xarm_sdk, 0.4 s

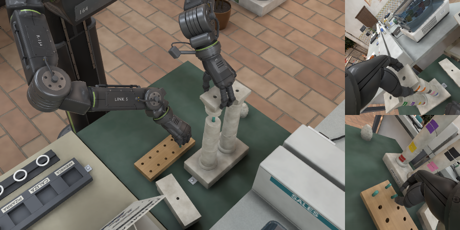R 544 -79 65, 0 1 -100, 95 33 1, 9, tips 13 24 105, 13 54 105, 5 37 63, -8 34 55, -17 33 50. L 655 -76 349, -1 0 -100, -99 14 1, 50, tips 13 -8 105, 20 -70 106, 5 -70 105, -8 -36 47, -18 -35 43. Base. Camera 998 -637 1067, -42 48 -77, 76 66 0
right.set_servo_cartesian([544.5, -78.9, 65.0, 179.6, -0.4, 109.0])
right.set_gripper_position(90)
right.move_thumb(12.8, 24.2, 104.6)
right.move_index(13.3, 53.9, 105.0)
right.move_middle(5.4, 36.7, 62.7)
right.move_ring(-8.0, 34.0, 55.4)
right.move_little(-17.5, 33.2, 49.6)
left.set_servo_cartesian([654.6, -75.7, 348.9, 179.2, -0.1, -98.0])
left.set_gripper_position(522)
left.move_thumb(12.8, -8.2, 104.8)
left.move_index(20.0, -70.3, 105.6)
left.move_middle(5.3, -70.4, 105.2)
left.move_ring(-8.3, -35.5, 47.2)
left.move_little(-18.4, -34.7, 42.6)
base.move(0.0, 0.0, 0.0)

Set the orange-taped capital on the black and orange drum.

right.set_servo_cartesian([544.3, -78.5, 65.4, 179.6, -0.4, 109.0])
right.set_gripper_position(89)
right.move_thumb(12.9, 24.7, 104.6)
right.move_middle(5.4, 36.7, 62.2)
right.move_ring(-8.1, 34.2, 54.6)
right.move_little(-17.8, 33.2, 49.1)
left.set_servo_cartesian([661.2, -76.4, 341.2, 180.0, 0.2, -98.0])
left.set_gripper_position(367)
left.move_thumb(15.7, -49.3, 91.8)
left.move_index(18.0, -48.9, 101.7)
left.move_middle(4.6, -48.0, 98.2)
left.move_ring(-8.4, -35.7, 47.2)
left.move_little(-18.1, -34.8, 42.5)
